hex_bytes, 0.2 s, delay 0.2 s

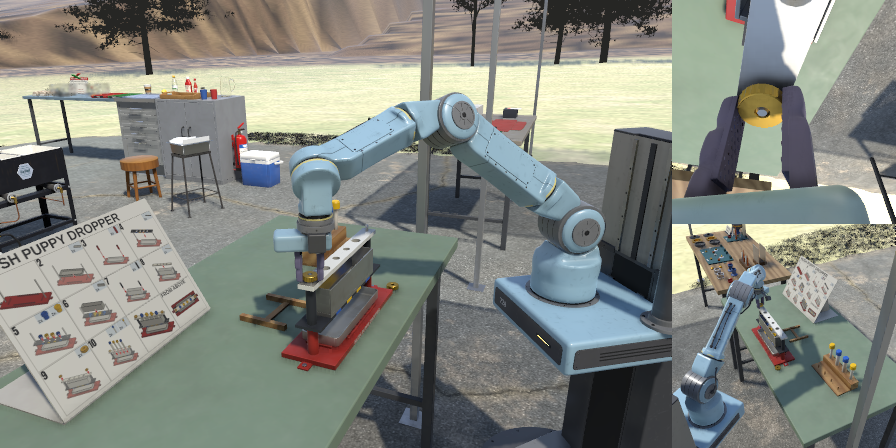R -45 411 891, -1 100 1, 100 1 8, 27. Camera 596, -1 33 94, 100 2 0

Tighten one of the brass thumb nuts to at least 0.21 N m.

7BF7F58007F380AD3BC24
